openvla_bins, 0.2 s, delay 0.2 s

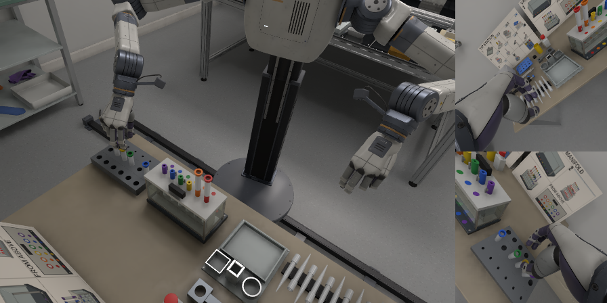R -307 -35 940, -9 70 71, -23 67 -70, 36, tips 15 21 125, 24 72 126, 6 72 126, -10 40 66, -21 39 59. L 294 74 743, -9 70 70, 67 -48 57, 16, tips 15 -31 124, 24 -62 125, 7 -63 125, -10 -40 66, -21 -39 59. Camera 1593, 9 -70 -71

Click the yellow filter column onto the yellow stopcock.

127 129 130 128 128 127 96 128 128 128 128 128 128 128 128 128 128 128 128 128 128 128 128 128 128 128 128 128 42 128 128 128 128 128 128 128 128 128 128 128 128 128 128 128
